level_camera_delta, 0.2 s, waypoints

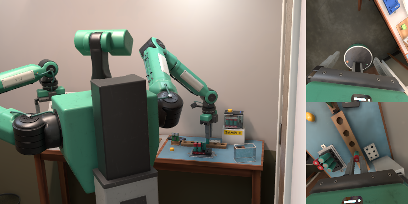R 247 745 1921, 0 100 0, 52 0 86, 16. L -454 527 1672, 0 100 0, 91 0 41, 110. Camera 806, -1 28 96, 100 5 0

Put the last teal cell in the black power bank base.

R498476493500501500484 L500500500500500500500
